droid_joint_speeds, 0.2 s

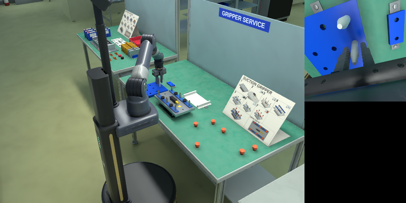R joints -48 67 59 0 54 137, 450 428 62, 0 0 -100, 100 0 0, 27. Torso joints 582. Base. Camera -480 -1325 1140, 37 76 -54, 88 -47 -5

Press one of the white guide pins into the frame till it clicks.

[0.00, 0.00, 0.00, 0.00, 0.00, 0.00, 1.00, 0.000, 0.000, 0.000, 0.00]
